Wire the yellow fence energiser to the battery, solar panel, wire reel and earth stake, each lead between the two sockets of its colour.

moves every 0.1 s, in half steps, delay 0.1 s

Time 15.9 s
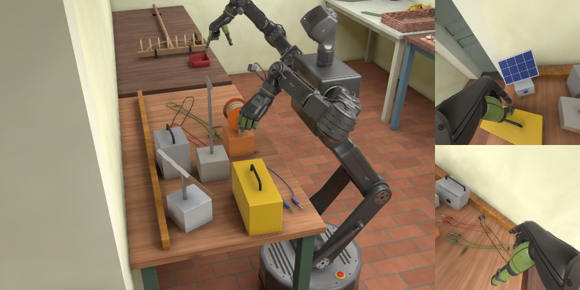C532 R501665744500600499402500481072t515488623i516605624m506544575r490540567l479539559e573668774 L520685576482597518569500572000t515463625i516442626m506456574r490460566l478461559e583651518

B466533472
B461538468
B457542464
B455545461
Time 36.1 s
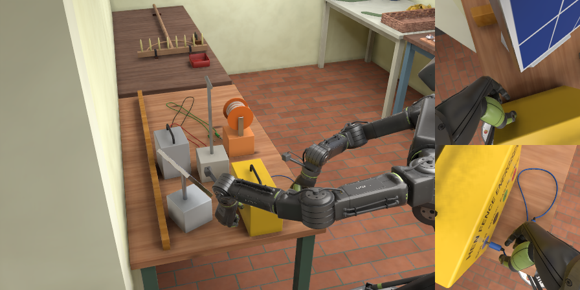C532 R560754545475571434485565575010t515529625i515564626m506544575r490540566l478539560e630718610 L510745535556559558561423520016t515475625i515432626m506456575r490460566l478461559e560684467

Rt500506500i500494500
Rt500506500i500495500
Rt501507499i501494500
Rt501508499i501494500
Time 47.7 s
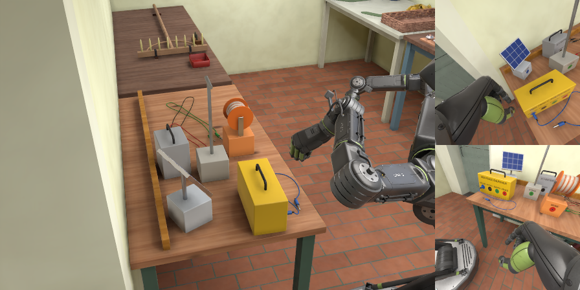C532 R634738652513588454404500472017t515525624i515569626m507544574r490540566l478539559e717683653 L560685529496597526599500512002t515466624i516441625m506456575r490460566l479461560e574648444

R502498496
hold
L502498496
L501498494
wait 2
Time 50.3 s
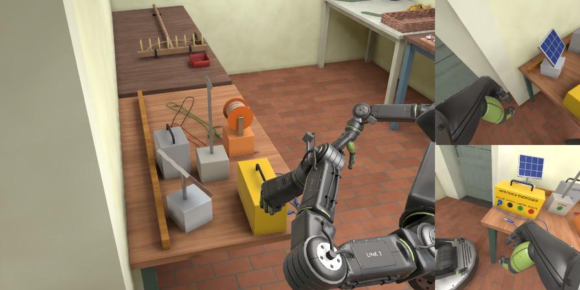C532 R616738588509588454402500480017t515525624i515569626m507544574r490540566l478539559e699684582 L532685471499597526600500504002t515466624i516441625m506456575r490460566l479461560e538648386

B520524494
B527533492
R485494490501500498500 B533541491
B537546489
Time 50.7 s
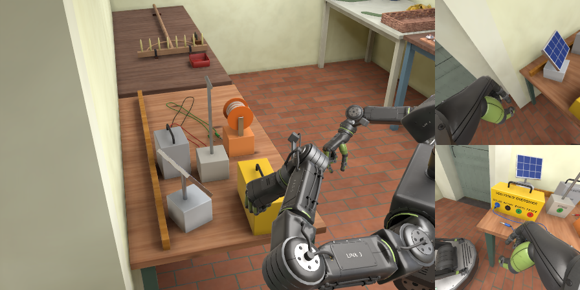C532 R605738585508588454402500482017t515525624i515569626m507544574r490540566l478539559e689683578 L519685470499597526600501502002t515466624i516441625m506456575r490460566l479461560e526649383

B540548488
B540548488
B539547489
B536543489
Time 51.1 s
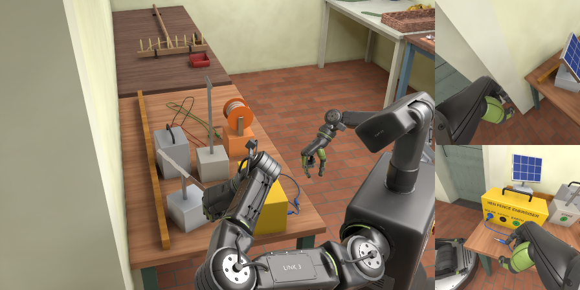C532 R583738578507588454401500486017t515525624i515569626m507544574r490540566l478539559e668684568 L492685466500597526600500498002t515466624i516441625m506456575r490460566l479461560e498649380

B531538491
B525531493
L507496499500500500500 B518522495
B510512496
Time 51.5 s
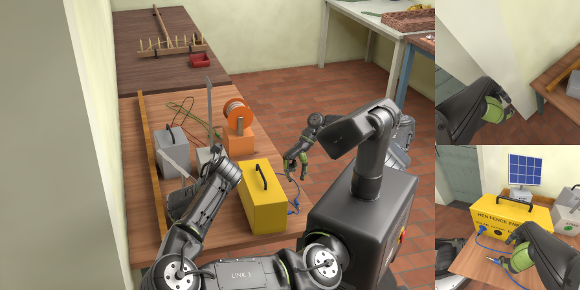C532 R565737572506588454401500488017t515525624i515569626m507544574r490540566l478539559e648683560 L471686463501597526600500495002t515466624i516441625m506456575r490460566l479461560e472649377

hold
hold
hold
L499500497
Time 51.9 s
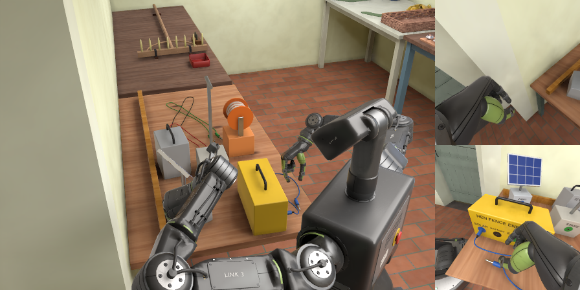C532 R566738573505588453401500489017t515525624i515569626m507544574r490540566l478539559e647683559 L472685464501597526600500495002t515466624i516441625m506456575r490460566l479461560e470648378

hold
hold
hold
hold
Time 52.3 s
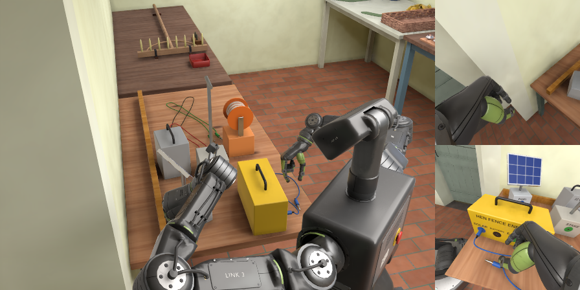C532 R565738573505588453401500489017t515525624i515569626m507544574r490540566l478539559e647684560 L471685464501597526600500495002t515466624i516441625m506456575r490460566l479461560e470649377

hold
R506512507t500501500i500499499
R508530515i500497499
R511548519i500498500
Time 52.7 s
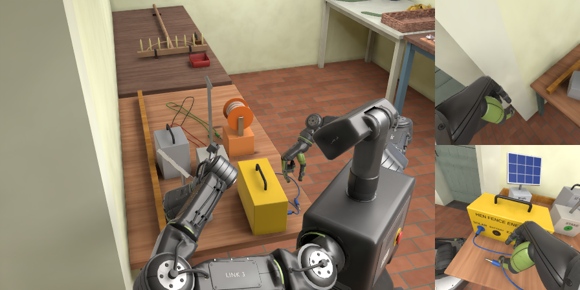C532 R566740574505588453401500489016t515525624i515569625m507544574r490540566l478539559e647684560 L471685464501597526600500495002t515466624i516441625m506456575r490460566l479461560e470649377

R514558518t500501500
R511552505
R508536493
R504516491
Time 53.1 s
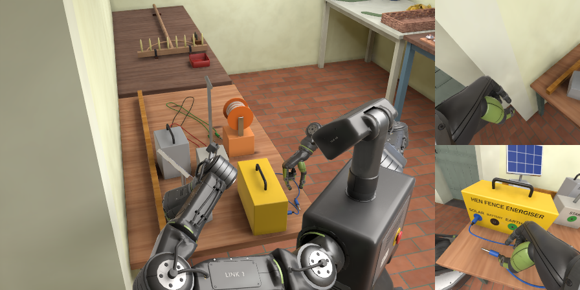C532 R568751577505588453401500489014t515526624i515567626m507544574r490540566l478539559e644689560 L471685464501597526600500495002t515466624i516441625m506456575r490460566l479461560e470649377

R501504494
hold
hold
hold
hold
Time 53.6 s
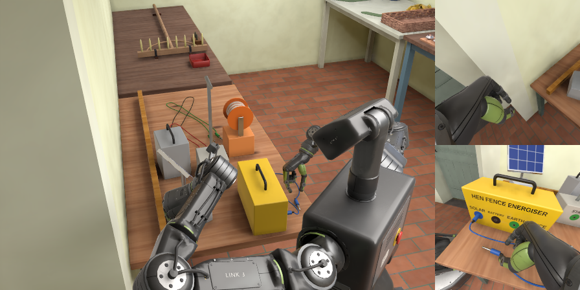C532 R568753576505588453401500489014t515526624i515567626m507544574r490540566l478539559e645689560 L471685464501597526600500495002t515466624i516441625m506456575r490460566l479461560e470649377

R500496496
R498496495
hold
hold
hold
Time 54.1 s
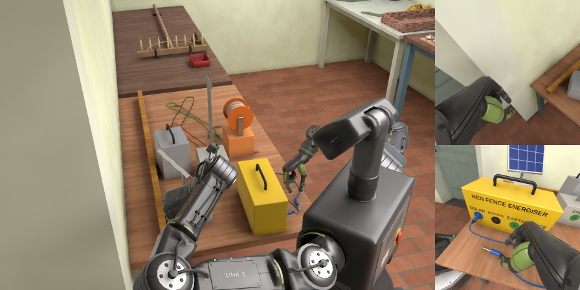C532 R568753576505588453401500489014t515526624i515567626m507544574r490540566l478539559e645689560 L471685464501597526600500495002t515466624i516441625m506456575r490460566l479461560e470649377

R503512488t500501500i500499500
R505528480i500498500
R507534477t500505499i501493498r500500499
R503532479t500501500i500499500r500501500
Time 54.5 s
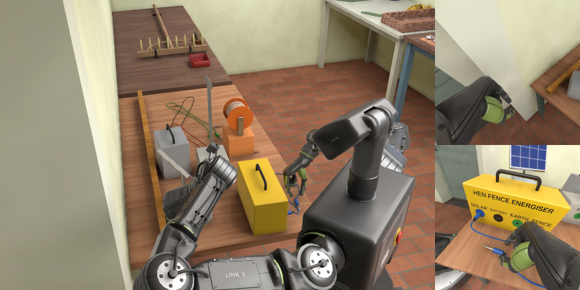C532 R568757574505588453401500489013t515527624i515566626m507544574r490540566l478539559e645690560 L471685464501597526600500495002t515466624i516441625m506456575r490460566l479461560e470649377

R501528483r500500501
R502522486r500500501
R502512492
R503506495
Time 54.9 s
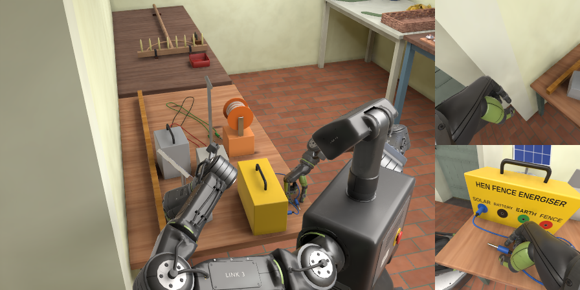C532 R568762571505588453401500489011t516528624i515565626m507544574r490540567l478539559e645691559 L471685464501597526600500495002t515466624i516441625m506456575r490460566l479461560e470649377

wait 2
Rt499504500i500495500
hold
Rt499505500i500494500
Rt500505500i501493499
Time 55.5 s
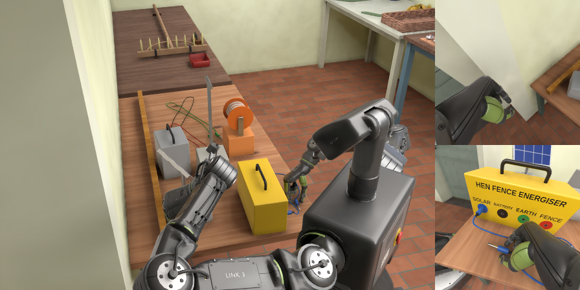C532 R568762571505588454401500489009t516530624i515563626m507544574r490540567l478539559e645691559 L471685464501597526600500495002t515466624i516441625m506456575r490460566l479461560e470649377

Ri501493499
Rt499504500i501493500
Rt499503499i500495499r500500499
Rt500512496i502487495m500500498r500500497l501501498
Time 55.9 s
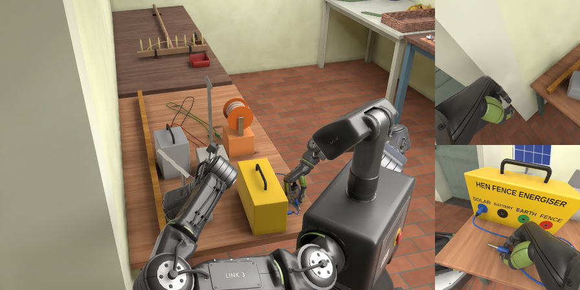C532 R568762571505588454401500489003t516533625i516558626m507544574r490540567l478539559e645691559 L471685464501597526600500495002t515466624i516441625m506456575r490460566l479461560e470649377

Rt501520492i504480490m500500497
Rt501523491i504479490m500500497r500500497l501501497
R504498495i502479490m500500497r500500497
R502486496i500479490m500500497r500500497l500500498
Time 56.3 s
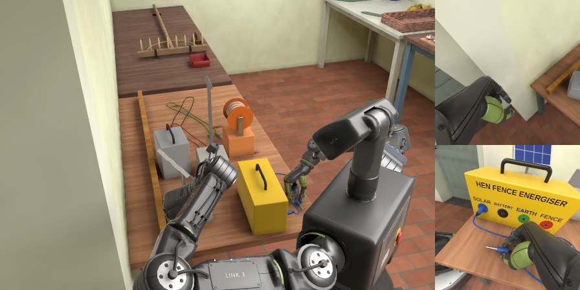C532 R569762571505588454401500489000t516534624i520556625m507544571r490540564l479540557e645691559 L471685464501597526600500495002t515466624i516441625m506456575r490460566l479461560e470649377

R501470498t503521492m500500497r500500497l500500498
R499454497t506515495i500485494m500500497r500500497l500500498
R501452498t506510497i501491497m500500497l500501498
R501460498m500500497r500501497l500501498
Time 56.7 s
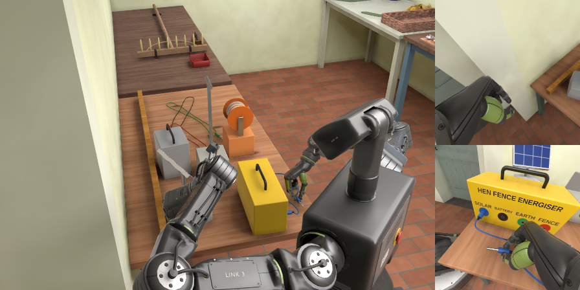C532 R569757571505588454401500489001t514534624i516556625m507544568r490540560l479540554e647688559 L471685464501597526600500495002t515466624i516441625m506456575r490460566l479461560e470649377

R501474498m500500497l500501498
Rt501510497l500501498
Rt500510497m500501498r500501499
hold
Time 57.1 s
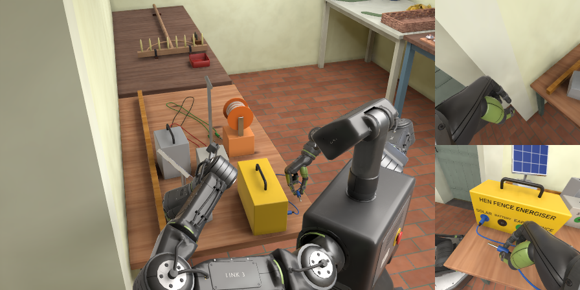C532 R569752571505588454401500489001t517534624i516557625m507544564r490541557l478541552e648685559 L471685464501597526600500495002t515466624i516441625m506456575r490460566l479461560e470649377

hold
R492486512499504497500r499501499 L496506514503504499500t500501500i500498500
R484474528501508494500 L490514535504508497500t500505500i499495500
R475462548502510487500 L483522558504512495500
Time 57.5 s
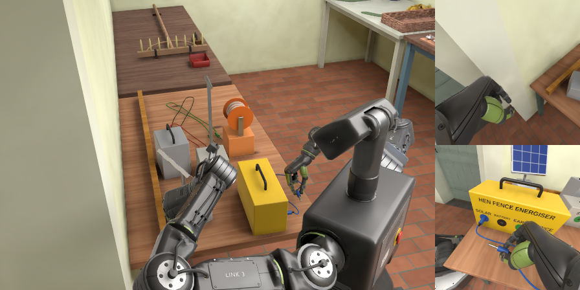C532 R568751572506588453401501490002t517534624i516557625m507545563r490542557l478542551e647686559 L471686465502596526600500494002t515466624i516441625m506456575r490460566l479461560e470649378

R468452562501512485500 L477528576507516494500t500506500i499494500
R464446571501516483500t501511497i502489496 L475534586508518493500t500504500
R462442575501516483500t501510497i502490497e429512528 L474536587510520494500t500505500i500495500
R460442574500516482500t501513496i502488496 L473540585512520494500t500503500
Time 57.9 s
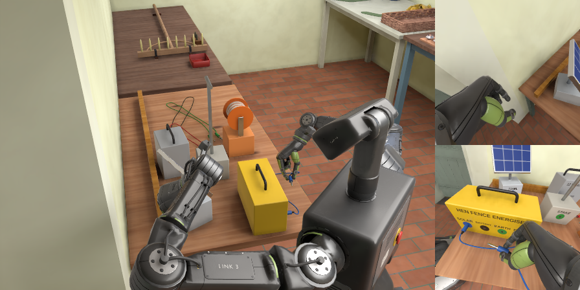C532 R562741585510587453401511500002t517534624i516557625m507545563r490542556l478542551e638691563 L467692481509595529598496483011t515472624i515435625m506456575r490460566l479461560e466652388

R456440570500518482500t501512496i502489496 L472544582512520494500i500497500e487526547
R443444559498520481500t501514496i502487495 L470548581514520493500t500501500e488530548
R431446547497520483500t501516495i503484494 L470550581514520493500e489534546
R418454523496520485500t501518494i503482493 L468556578514518493500
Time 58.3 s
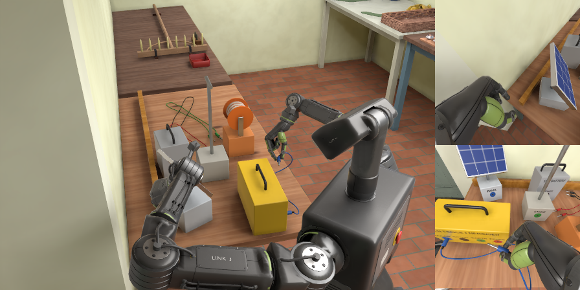C532 R552729600515585449404524513002t517534624i516557626m507545563r490542556l478542551e618691568 L461702501519592534594493467016t515475624i515431625m506456575r490460566l479461560e463658398

R410464504497522488500t501520492i503480491 L468558573516518494500
R405472486497520492500t502522491i503478490 L469562570516518494500
R406476475496520494500t502519493i501481492 L469568565516516494500
R406480473495520496500t503511496i500488495m500500499r500501499 L469572561517514497500
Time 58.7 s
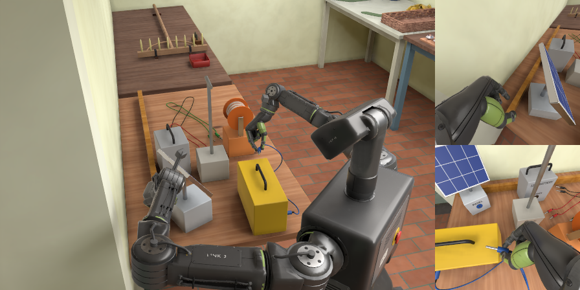C532 R532721602514581443410534526001t515535624i518556626m507545563r490542556l478542551e598686569 L454715518529587540588492453016t515475624i515431625m506456575r490460566l479461560e461668408

R405482472495520496500t503509498i502491497 L468576558517512497500
R406484469494520495500t503510497 L468576558517512497500e511556556
R408492465494522493500 L467572560516512499500
R416510458494526490500 L475564557516508499500
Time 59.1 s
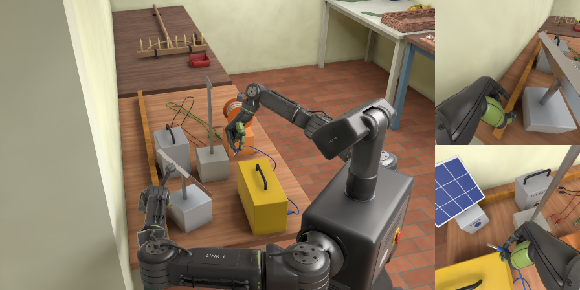C532 R511718596508578438416539538002t516534624i516557626m507545562r490543556l478542551e582683566 L448732532536581546582495444016t515475624i515431625m506456575r490460566l479461560e462680419

R428532450492528489500 L487556551513506500500
R452558448491528487500 L503538537
R472574447490528484500e499538493 L516520523
R485582447490526484500 L515506511502500501500
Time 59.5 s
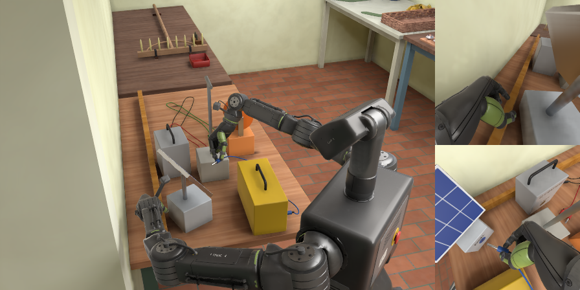C532 R495725587502573432429549551002t517534624i517557626m507545562r490543556l478542551e573686562 L444744543539577550579500439016t515475624i515431625m506456575r490460566l479461560e467692431

R492584447489526486500t501511497i501489496
R493582450488524488500t501510497i501490496
R492576456491520491500
R493560468494512493500
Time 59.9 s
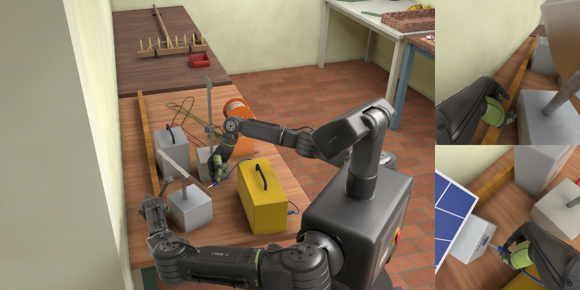C532 R492743576496567426446561558002t517534624i516557625m507545562r490543556l478542551e575696561 L446745545539577551579500439016t515475624i515431625m506456575r490460566l479461560e468693433

R496540480
R498518490
hold
hold
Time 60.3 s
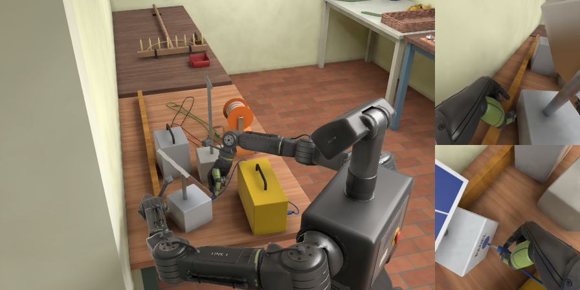C532 R490753571495565425451564559002t517534624i516557625m507545562r490543556l478542551e575701559 L446745545539577551579500439016t515475624i515431625m506456575r490460566l479461560e468693433

hold
hold
R497492496501504498500 L507498499
R492488494504506497500 L512498503
R487490490 L516496508
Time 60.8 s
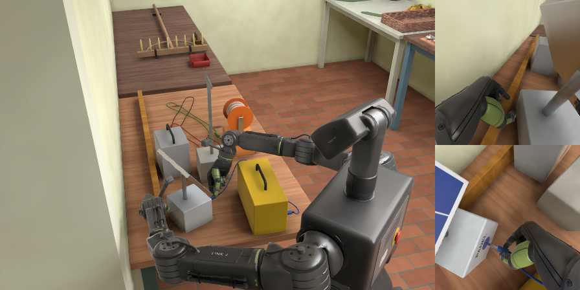C532 R490752571494566425453564560002t517534624i516557625m507545562r490543556l478542551e574701559 L446745545539577551579500439016t515475624i515431625m506456575r490460566l479461560e468693433

R485494486 L518496509
R483496485 L515498505
R483498485 L510498502
R484498483 L510498502
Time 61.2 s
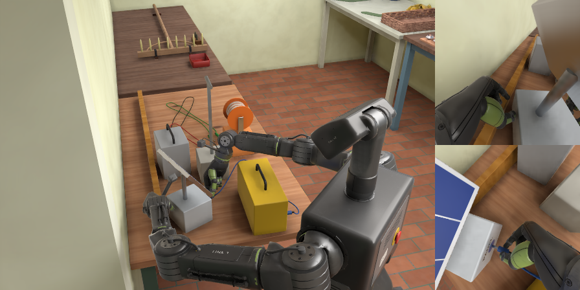C532 R486752569494567426454564561002t516534624i516557625m507545562r490543556l478542551e572700558 L449745547539577551579500439016t514474624i515431625m506456575r490460566l479461560e468692434

R482496482t502513496i502488496 L510498502
R480496482t502515495i502486495 L513500502t503502501
R484500483t501508498i501495499m500500501r500500501 Lt504502501
R493502488t499502500i500499500m500500503r500499502l501499502 L510498502t504503501
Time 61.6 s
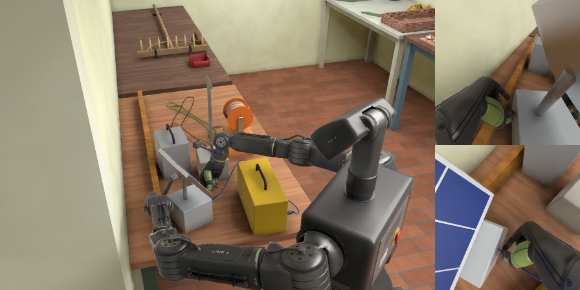C532 R482751567494567426454564561000t516539623i517550623m507545562r490543556l478542551e568699556 L450745548539577551579500439014t513473624i515431625m506456575r490460566l479461560e469692435

Rt499503499m500499505r500499504l501499503 Lt505504501
Rt499504499i500496499r500499503 L508498502t505504501
Rt500506498i501495498
Rt500507498i501494498
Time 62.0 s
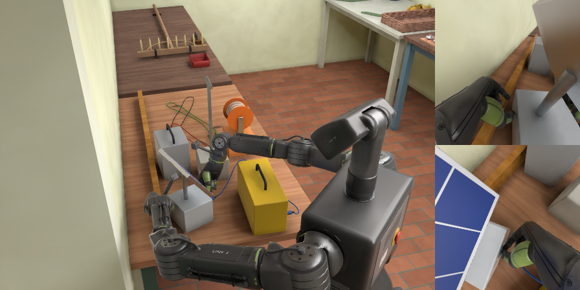C532 R482752566494567426454564561000t517539623i517550624m507544567r490542559l479541554e567700555 L450745548539577551579500439015t513474624i515431625m506456575r490460566l479461560e469692435

Rt500509497i501494497 L505498498t506504501
R500498496t500510497i502493497m500500499r500500499 L500498496t506505501
Rt500508497i501495497 L496498494
R502496496t499500499i500503500m500500502r500500502l500500502 L496496494
Rt498490501i498514502m499500506r500500504 L498496495
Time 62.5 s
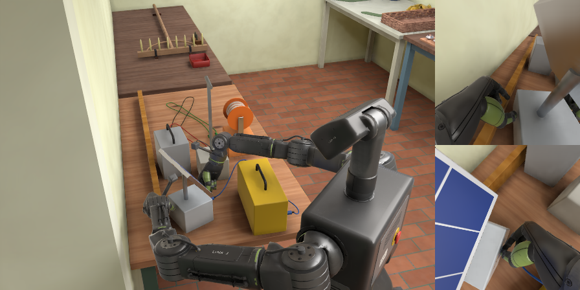C532 R482752566494567426454564561000t517539623i518550624m507544566r490542559l479541554e567700555 L449745547539577551579500439017t516476625i515431625m506456575r490460566l479461560e468692434

Rt498485501i498518502m499500506r500500504l501498504 L498498495
R503492504t498485502i498517502m500500505l500499504 Lt501501500
R503480512499502502500t499492500i498512500m500500502r500500502l500499503 Lt499500500
R506472520496504503500i499503500m500500502 L502496496t498498500
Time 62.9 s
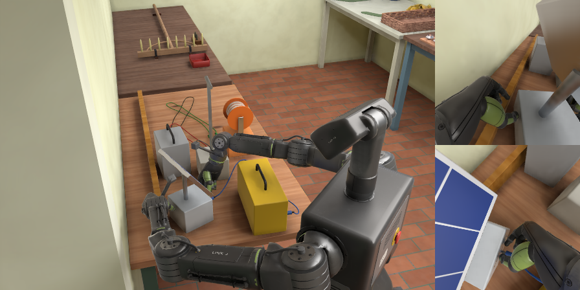C532 R482751566494567426454564561013t515527624i515567625m506544573r490542563l479539558e567699555 L448745547539577551579500439019t519478625i515431625m506456575r490460566l479461560e468693434

R513474524495506506500i500499500m500500501r500499501 Lt497497499
R516482518495506506500r500499501
R511490510498504504500t500500501
Rr500499501 Lt499500500
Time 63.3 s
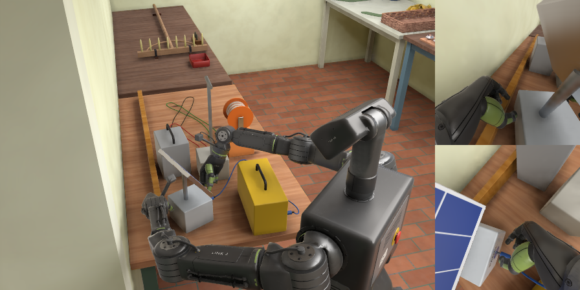C532 R483747571488564424454564561017t515524624i515570626m506544574r490541565l478539559e569698557 L448745547539577551579500439017t516476624i515431625m506456575r490460566l479461560e468693434

R502498496
hold
R508500497501500498500t500504499i500496499
R521504499503500495500t500502500i500498500
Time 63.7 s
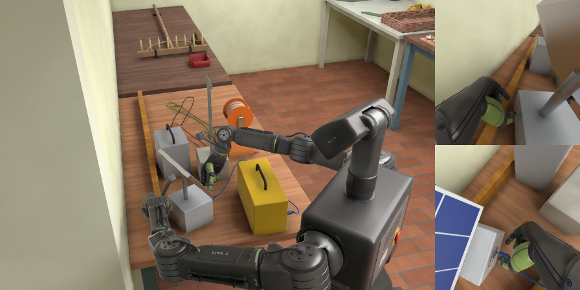C532 R483746572488564424454564561017t515524625i515569626m506544574r490540566l478539559e570698557 L448745547539577551579500439017t515476624i515431625m506456575r490460566l479461560e468693434

R532510498505498494500t500503499i500497499
R536516495506498492500t501509498i501492498m500500498r500500499l501500499
R532518493505498494500t500504499i500497499m500500499r500500501l501500500
R520518490t501509498i501491498m500500498r500500498l500500499e513504506
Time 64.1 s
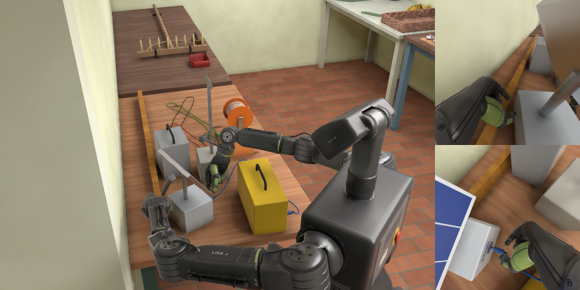C532 R489749572491567426456564563010t515529624i516565625m506544574r490540566l479539559e575700559 L448745547539577551579500439017t515476624i515431625m506456575r490460566l479461560e468693434

R510514489501500498500t499496501i499504501m500500501r500500501l500500501
R504506491t500502500i500499500m500500501r500500499l500500499 L502498496
R503502495t500493502i499506502r500500501l500500501
hold
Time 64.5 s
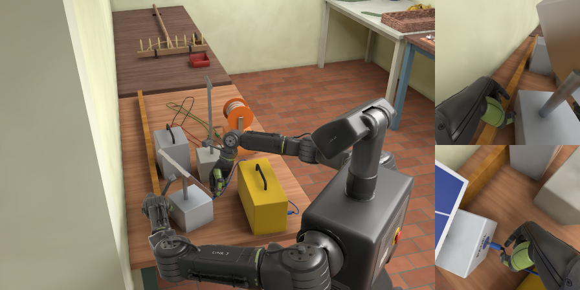C532 R492752570493568427457564564006t515532623i516563624m507544574r490540565l479539559e578700560 L448745547539577551579500439017t515476624i515431625m506456575r490460566l479461560e468693434

Rt500502501i500499501
Ri500496500
Rt499507500i500495500
Rt499506500i500495500
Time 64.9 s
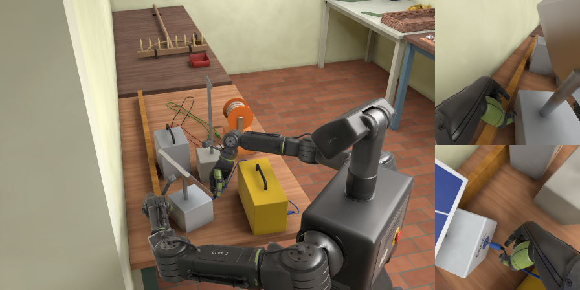C532 R492753570493568427457564564007t515531625i515563626m507544574r490540566l478539560e578701560 L448745547539577551579500439017t515476624i515431625m506456575r490460566l479461560e468693434

Rt500506500i501495500
Rt501507499i501494500
Rt501507499i500499500
Rt501508499
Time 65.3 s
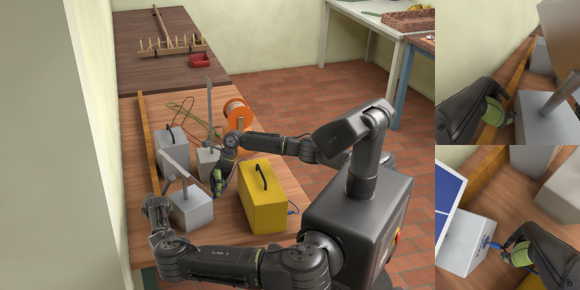C532 R492753570493568427457564564001t514535625i516558626m507544574r490540566l478539560e578701560 L448745546539577551579500439017t515476624i515431625m506456575r490460566l479461560e468693434

Rt501508498i501492498
Rt503522491i504476491m500500498r500501498l501500498
Rt505536481i508462480m500500497r500500497l501500497
Ri507464479m500500497
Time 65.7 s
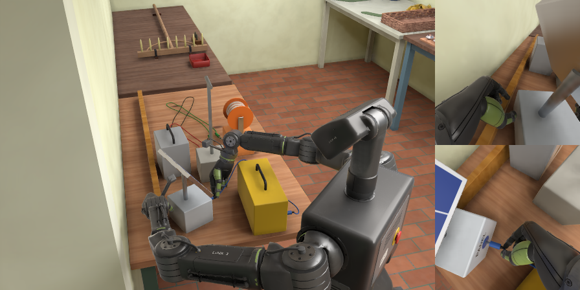C532 R492753571493568427457564564000t515540624i516556626m507544573r490540565l479539559e578701560 L448745547539577551579500439017t515476624i515431625m506456575r490460566l479461560e468693434

Rm500500497r500500497l501500497
Rt505533480i508464477m500500497r500500497
Rt506537476i509461473m500500497l500500498
R502496496m500500497r500500497l500500498
